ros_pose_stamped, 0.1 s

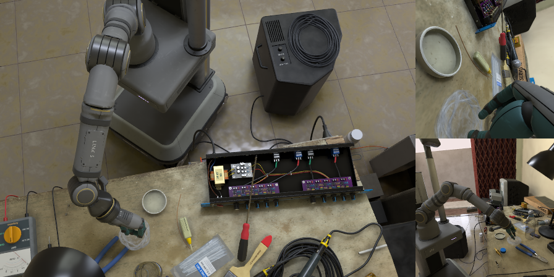R 520 344 731, 39 16 -91, -37 93 0, 10, tips 12 23 104, 13 56 105, 6 36 62. Camera 464 552 1806, -25 -17 -95, -56 83 0
pose: {position: {x: 0.5205, y: 0.3435, z: 0.7313}, orientation: {x: -0.185, y: 0.959, z: 0.042, w: 0.211}}
gripper: {position: 0.0102}
thumb: {thumb_x: 0.0125, thumb_y: 0.0231, thumb_z: 0.1041}
index: {index_x: 0.0129, index_y: 0.0556, index_z: 0.1052}
middle: {middle_x: 0.0056, middle_y: 0.0362, middle_z: 0.0623}

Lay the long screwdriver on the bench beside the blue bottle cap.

pose: {position: {x: 0.5210, y: 0.3435, z: 0.7256}, orientation: {x: -0.185, y: 0.959, z: 0.042, w: 0.211}}
gripper: {position: 0.0101}
thumb: {thumb_x: 0.0126, thumb_y: 0.0234, thumb_z: 0.1050}
index: {index_x: 0.0125, index_y: 0.0551, index_z: 0.1054}
middle: {middle_x: 0.0055, middle_y: 0.0362, middle_z: 0.0623}
